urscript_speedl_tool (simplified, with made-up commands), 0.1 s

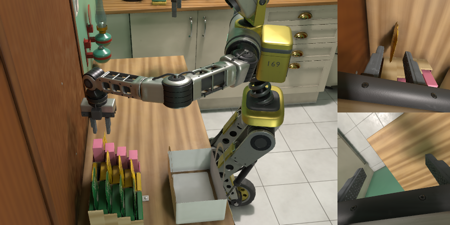R 37 641 1714, 0 100 0, -21 0 -98, 110. L -239 811 1010, 0 100 0, 100 0 -5, 37. Base. Camera 949, 0 59 81, 100 0 0

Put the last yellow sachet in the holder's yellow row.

right: speedl(in_tool([0.000, 0.000, 0.000, 0.00, 0.00, 0.00]), a=5)
right: rq_move(0)
left: speedl(in_tool([-0.008, 0.001, 0.073, 0.00, 0.00, 0.00]), a=5)
left: rq_move(177)
set_base([0.000, 0.000, 0.00])
